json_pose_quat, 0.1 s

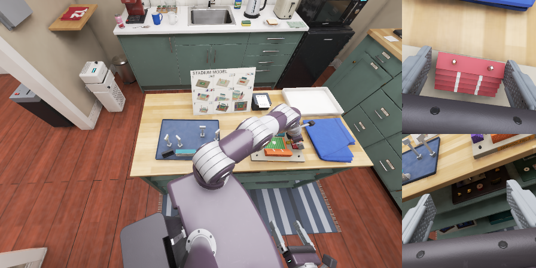R 251 -88 193, 29 87 -39, 90 -38 -19, 94. L 681 215 55, 56 -27 -78, -41 -91 3, 94. Base. Head 67 60. Camera -47 45 864, 20 47 -86, 92 -38 0
{"right": {"position": [0.251, -0.088, 0.193], "rotation": [0.368, -0.724, -0.415, -0.409], "gripper": 0.094}, "left": {"position": [0.681, 0.215, 0.055], "rotation": [0.081, 0.925, -0.193, 0.318], "gripper": 0.094}, "base": [0.000, 0.000, 0.000], "head": [1.177, 1.045]}

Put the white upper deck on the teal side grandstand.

{"right": {"position": [0.250, -0.089, 0.194], "rotation": [0.369, -0.724, -0.415, -0.409]}, "left": {"position": [0.681, 0.214, 0.061], "rotation": [0.081, 0.924, -0.193, 0.319]}, "head": [1.175, 1.046]}
